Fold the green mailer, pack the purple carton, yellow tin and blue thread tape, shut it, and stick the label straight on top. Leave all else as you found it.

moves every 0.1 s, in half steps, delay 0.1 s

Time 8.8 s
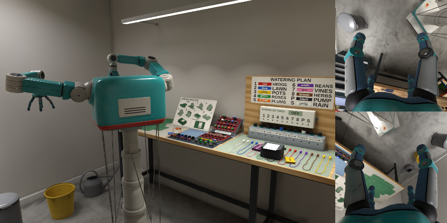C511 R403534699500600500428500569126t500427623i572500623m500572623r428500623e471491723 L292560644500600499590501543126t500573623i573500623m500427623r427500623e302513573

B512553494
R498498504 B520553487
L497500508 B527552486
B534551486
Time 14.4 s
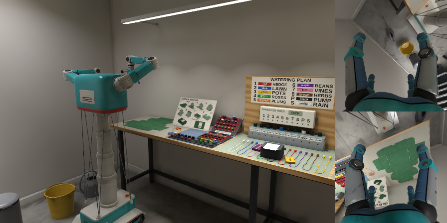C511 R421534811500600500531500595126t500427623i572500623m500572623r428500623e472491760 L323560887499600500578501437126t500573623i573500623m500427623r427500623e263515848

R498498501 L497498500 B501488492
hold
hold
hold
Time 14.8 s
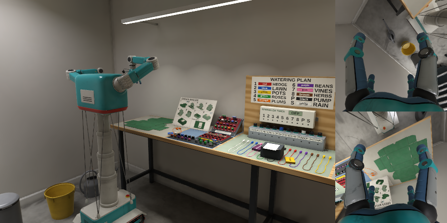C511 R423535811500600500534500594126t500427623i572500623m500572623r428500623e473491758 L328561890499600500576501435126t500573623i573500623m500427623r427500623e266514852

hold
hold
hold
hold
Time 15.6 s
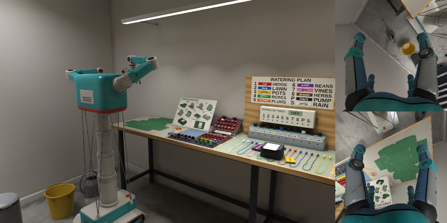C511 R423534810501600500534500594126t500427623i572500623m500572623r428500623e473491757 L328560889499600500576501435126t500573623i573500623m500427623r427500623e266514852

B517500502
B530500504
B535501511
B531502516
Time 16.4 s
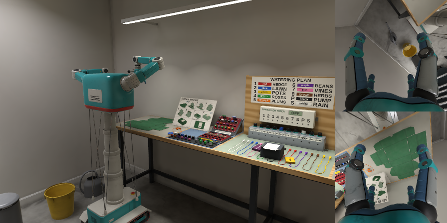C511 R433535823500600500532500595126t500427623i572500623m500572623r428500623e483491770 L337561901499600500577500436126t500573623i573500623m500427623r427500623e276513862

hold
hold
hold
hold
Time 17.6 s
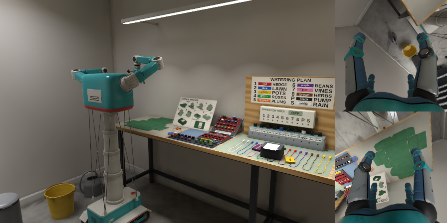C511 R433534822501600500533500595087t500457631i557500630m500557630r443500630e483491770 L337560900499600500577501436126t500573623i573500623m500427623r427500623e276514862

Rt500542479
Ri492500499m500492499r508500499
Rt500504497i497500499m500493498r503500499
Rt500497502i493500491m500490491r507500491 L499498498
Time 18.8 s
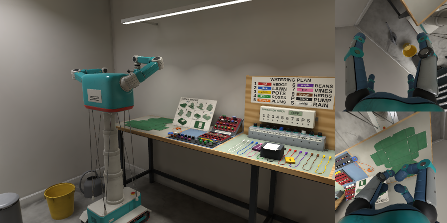C511 R433534822500600500533500595004t500502622i519500593m500519593r481500593e483491770 L337560900499600500577501436126t500573623i573500623m500427623r427500623e276514862

R490582485507502496500 L557536477500462500500
R490610482510502497500 L577550473500450500500
R489614481512502495500 L582552472500448500500
R486614481512502495500 L582552469500448500500
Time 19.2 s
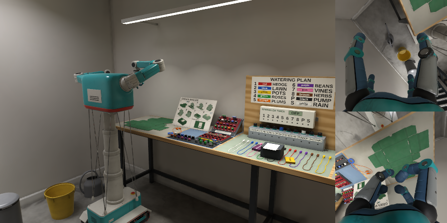C511 R432550820503600505533494594006t500500623i520500591m500519591r480500591e487497771 L347568897499600500589501455126t500573623i573500623m500427623r427500623e282525869

R485612479513502497500 L578550468500446500500
R487612479513502497500e505550512 L579550469502446499500
R489612481512502495500 L580552471502448499500e566542525
R487612479512502495500 L580552471499448498500e571540521
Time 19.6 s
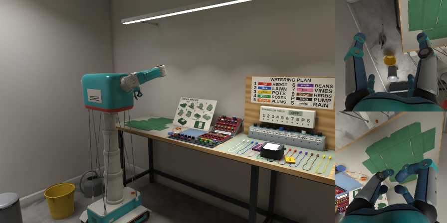C511 R429575816506599515535484592006t500500623i520500591m500519591r480500591e489509773 L365580890499600500600501494126t500573623i573500623m500427623r427500623e296539877

R487612479512502495500 L580550471499446498500
R487610482513502494500 L579550469500446500500
R489612481513502494500 L579552469500446500500
R487612479513500497500 L579552469502448499500
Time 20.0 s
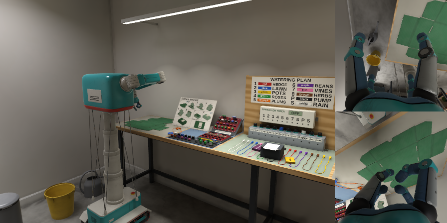C511 R426601813510597523535474590006t500500623i520500591m500519591r480500591e486524778 L383592884499600500594501534126t500573623i573500623m500427623r427500623e312549880

R487610482513500497500e475586505 L579550469502448499500
R488598484512502495500e476576502 L580550471499448498500
R490580485509502495500e477566498 L580552471499446498500
R494550490506500498500e486542496 L579552469500446500500
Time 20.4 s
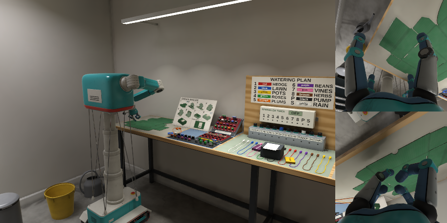C511 R423625809513594532536465587006t500500623i520500591m500519591r480500591e481543779 L401604878499600500574501567126t500573623i573500623m500427623r427500623e330560878

L580550471500448500500
R500500500 L580550471502448499500
L580552471502448499500
L577550470500448500500
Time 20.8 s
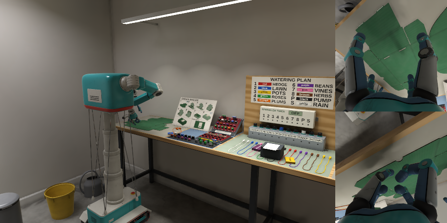C511 R422632808514593535535463586006t500500623i520500591m500519591r480500591e479548779 L419616871499600500541501591126t500573623i573500623m500427623r427500623e347568871

L579550469499448498500
L573546471502452499500
L560538478502460499500
L538524486500474500500
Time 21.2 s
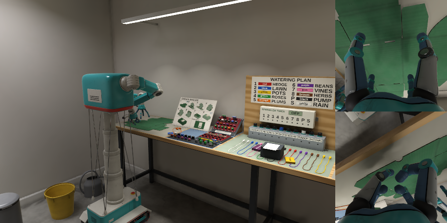C511 R423632808514593534535463586006t500500623i520500591m500519591r480500591e479548779 L436628865499600500504500600126t500573623i573500623m500427623r427500623e364572861

L515508493
hold
hold
hold
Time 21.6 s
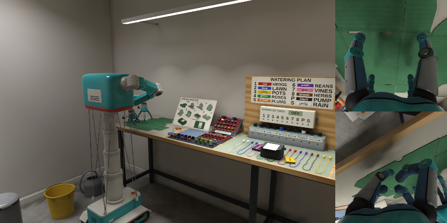C511 R422631808514593534535463586006t500500623i520500591m500519591r480500591e479548779 L441631863499600500492500600126t500573623i573500623m500427623r427500623e370572857

hold
L499496498
L499494498
hold
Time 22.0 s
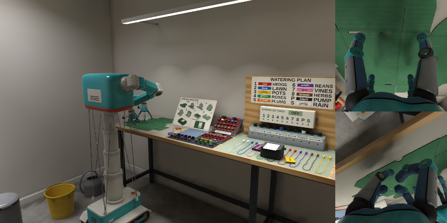C511 R422631808514593534535463586006t500500623i520500591m500519591r480500591e479548779 L441631863499600500492500600126t500573623i573500623m500427623r427500623e370572857

hold
hold
R501530502 L497522500
R503558503 L496546498
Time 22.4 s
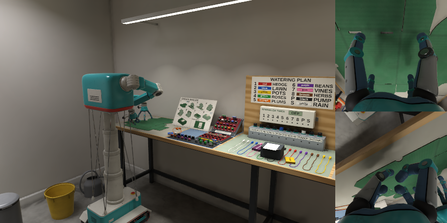C511 R423631808514593534535463586006t500500623i520500591m500519591r480500591e479548779 L441631863499600500492500600126t500573623i573500623m500427623r427500623e370572857

R505550503 L497548497
R508528506 L499538498
R512512514e498500501 L500526500
R518504521e503490503 L499516498
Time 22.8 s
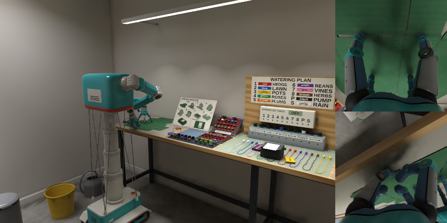C511 R424642810514593534535463586004t500502622i520500591m500519591r480500591e478555777 L441641863499600500492500600126t500573623i573500623m500427623r427500623e371574854

R517502520 L499512498
Rt500497502 L499512498499500498500
Rt500498502 Lt500498501
Lt500497501i498500501
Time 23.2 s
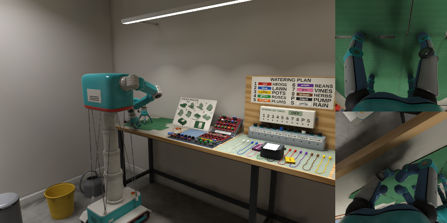C511 R425641811513593534535463586005t500501622i520500591m500519591r480500591e478553777 L441642863500600501492499600126t500575622i574500622m500427623r427500623e371574853

R513504512503502497500t500498502
R513498512512502492500t500497502 L499518498i497500501
R512490511522500489500t500498502 L499524498t500496501
R511484506526500488500 L496526498t500496502i496500502r501500501
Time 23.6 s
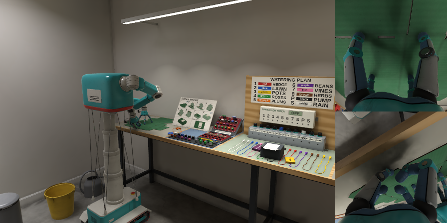C511 R425641811515592537535460585007t500499624i520500591m500519591r480500591e478553777 L441642863500600500492500600126t500574622i575500622m500427623r427500623e372574853

R508478503528500486500
R508468506525500489500t500504499e494498505 Lt500495502
R509458511518500493500t500506497e501484507 Lt500495502i495500502
R514456517t500505497e511470506
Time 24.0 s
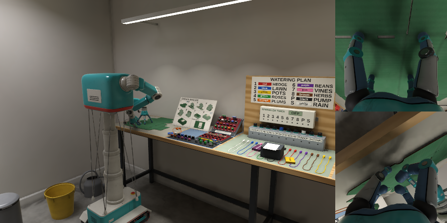C511 R426636812522581554531442575011t500495626i520500591m500519591r480500591e477555777 L441642863500600501492499600126t500574622i575500622m500427623r427500623e372574853

R516460518 Lt500494503i494500503r502500500
R503488503
R486520483 Li493500503
R475544471494500502500 Lt500493502m500501501
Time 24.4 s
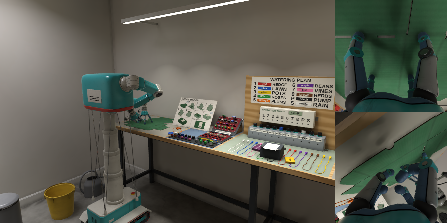C511 R428629814523579557530439573006t500500623i520500591m500519591r480500591e479550778 L441642863499600501492499600126t500574623i575500622m500427623r427500623e372574853

R477554473488502505500e479538497 Li492500503
R490544488487500506500
R504526505491500505500
R517510520500500500500 Lt500493503i491500503
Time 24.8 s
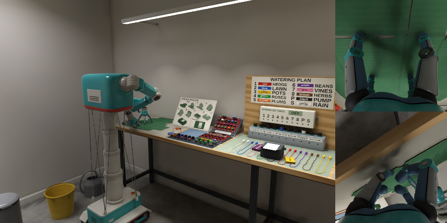C511 R423640809521583551532445577006t500500623i520500591m500519591r480500591e476558777 L441642863499600501492499600126t500574623i575500623m500427623r427500623e372574853

R525498529509500495500 Lt500492503m500502501r502500501
R520484523518500493500 Li490500503
R521472521523500490500e500492503
R525460526510502494500t500505497 Lt500492503i490500504
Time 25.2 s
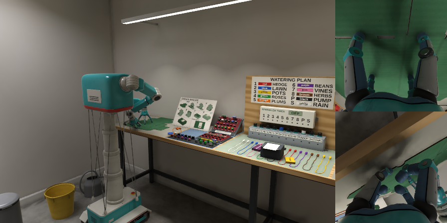C511 R425640812522580555531440574012t500494626i520500591m500519591r480500591e476558776 L441642863499600501492499600126t500574623i574500622m500427623r427500623e372574853

R529452536494502500500t500507497
R536456545488502505500t500513495 Lt500491503i490500504m500502500
R539462551488502505500t500517493 Li490500504
R541470557490500503500t500523490e520446504 L493526492m500502500
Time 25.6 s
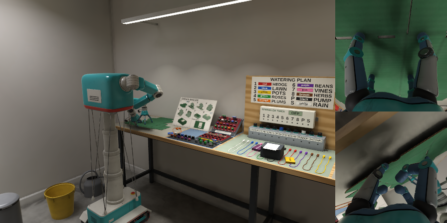C511 R430632815522582553531443576024t500482630i520500591m500519591r480500591e480550777 L442642864499600501491499600126t500573623i573500623m500427623r427500623e372574853

R544480563493500504500t500527487 Lr503500502
R552496569496502501500t500530485
R548516562491502502500t500518490
R532518541491500505500t500498501 Lm500501501r503500501
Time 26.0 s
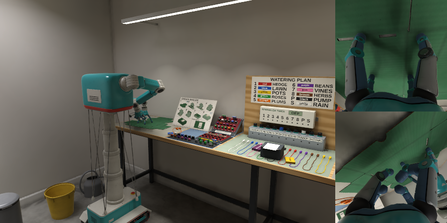C511 R438628826519587545533451581002t500504620i520500591m500519591r480500591e484541777 L441642864499600501493499600126t500572624i572500623m500428623r427500623e373573853

R522516529493500504500t500493505 Lt500494502i491500503
R501500502500500500500
R479482476507500496500t500497502e503492500
R469478461512500495500e498500501 Lt500495502m500501501
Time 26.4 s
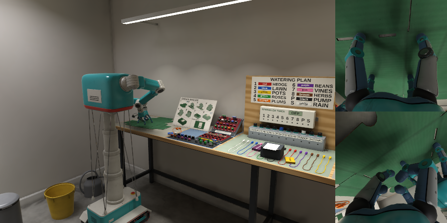C511 R442631831517589541534455583004t500502622i520500591m500519591r480500591e484541777 L442642864499600501493499600126t500572624i573500623m500428623r427500623e372574853

R468486459512500495500e494510502
R469498461512500495500e487522503
R469508464510500497500
R470518465507500496500
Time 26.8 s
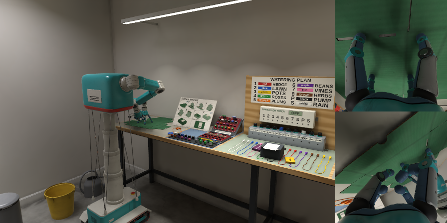C511 R435628822520585549532447578005t500501623i520500591m500519591r480500591e483543778 L442642864499600501493499600126t500572624i573500623m500428623r428500623e372574853

R474524467505500496500 Lt500496501
R483516480
hold
R501500502500500500500 Lr502500500
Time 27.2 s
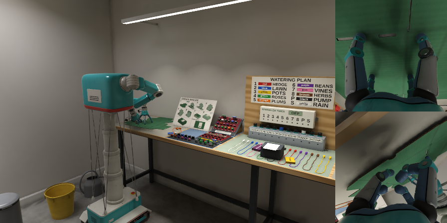C511 R429632816522582553531443576005t500500623i520500591m500519591r480500591e480550778 L442642864499600501493499600126t500572623i573500623m500428623r428500623e372574853

Lt500496501
R500502497500498500500 Lt500497501
R495512478496494501500e500502500
R490520461491488502500 Lt500497502
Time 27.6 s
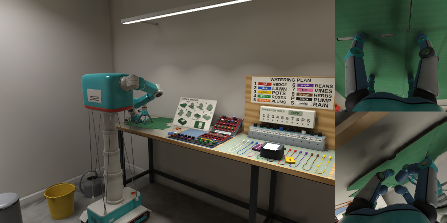C511 R429632816522582553531443576005t500500623i520500591m500519591r480500591e480550778 L442642864499600501493499600126t500572623i573500623m500428623r428500623e372574853

R495526470491488505500
R504530486493492504500 Lm500500499
R510526502500496500500 Li492500502r501500501
R511522509506498498500 Lt500497501
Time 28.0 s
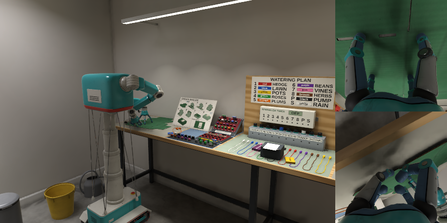C511 R428638809516585550526448581005t500500623i520500591m500519591r480500591e481552776 L442642864499600501493499600126t500572624i573500623m500428623r428500623e372574853

R513514515507500499500
R514502519509500498500e500500500 Lm500500501r502500501
R512488516509500498500e503490503 Li491500503
R508478512509500498500e503488503 Lr502500501
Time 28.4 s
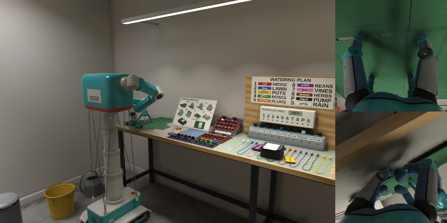C511 R430641812517582554525443578006t500500623i520500591m500519591r480500591e481555775 L442642864499600501493499600126t500572623i573500622m500427622r427500623e372574853

R509472513510500497500 Lt500498501i491500504
R513470518510500497500
R521464527502500499500
R528460539491500502500t500505498
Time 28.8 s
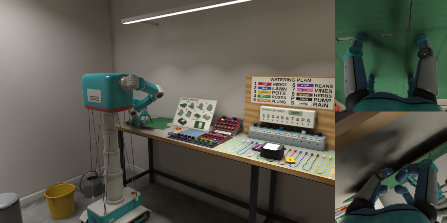C511 R432636815518578560523437574010t500496625i520500591m500519591r480500591e482552775 L442642864499600501493499600126t500572624i573500623m500427623r427500623e372574853

R531464545485502505500t500506497 Lt500498500
R532470546485502505500t500507496e511442509
R532478546487500503500t500508496
R533488548490500503500t500508496
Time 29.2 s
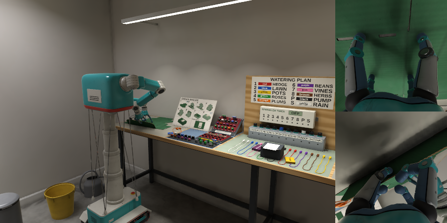C511 R437629822516584552525445580010t500496625i520500591m500519591r480500591e485541777 L442642864499600501493499600126t500573623i573500623m500427623r427500623e372574853

R532500546490502503500t500508496
R531508545490500503500t500508496 Lt500498501
R528516542490500503500t500508496
R524520534491500505500t500507496e488498510
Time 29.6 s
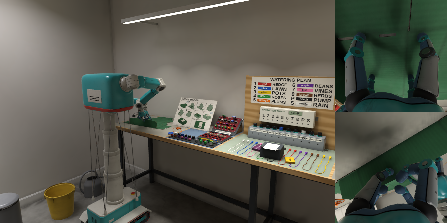C511 R443629831514588545526453584007t500499624i520500591m500519591r480500591e485536778 L442642864499600501493499600126t500573623i573500623m500427623r427500623e372574853

R504502507498500501500e495498504
R483482477507500496500e506500495
R473482460512500495500e511504491
R471488457513500497500e505514493
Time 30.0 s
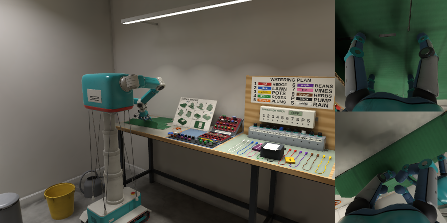C511 R444630832514589544526454585001t500505620i520500591m500519591r480500591e485536778 L442642864499600501493499600126t500573623i573500623m500427623r427500623e372574853

R472500458512500495500e499526496
R473510460510500497500t500499501e495534497
R472520461507500499500t500498501e490538498
R474524464506500498500t500495503e489538499 Lt500498502
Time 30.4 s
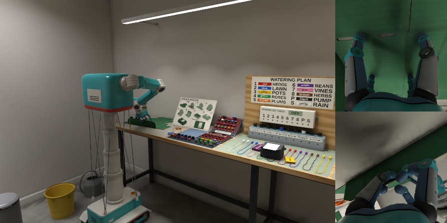C511 R438629823517584552525445580000t500506620i520500591m500519591r480500591e485540777 L442642864499600501493499600126t500573623i573500623m500427623r427500623e372574853

R485516479t500495503
hold
R501500502
R501500502
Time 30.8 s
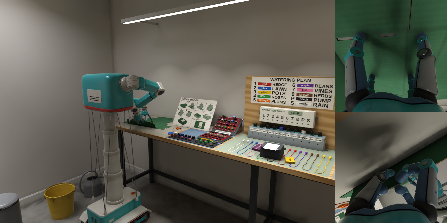C511 R434632818518582555524443578005t500501623i520500591m500519591r480500591e483546777 L442642864499600501493499600126t500573624i573500623m500427623r427500623e372574853

Lt500498500
hold
R503500503
hold
